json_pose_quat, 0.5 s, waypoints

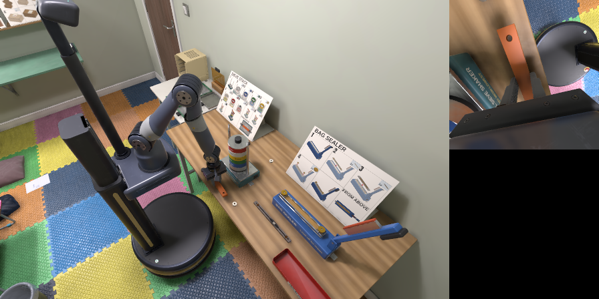R 290 -219 31, 1 0 -100, -100 8 -1, 27. Base. Camera -30 -898 1051, 34 60 -72, 83 -55 -6
{"arm": {"position": [0.290, -0.219, 0.031], "rotation": [0.002, -0.679, 0.734, -0.002], "gripper": 0.027}, "base": [0.000, 0.000, 0.000]}

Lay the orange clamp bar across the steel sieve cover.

{"arm": {"position": [0.340, -0.211, 0.227], "rotation": [0.000, -0.696, 0.718, -0.003], "gripper": 0.015}}
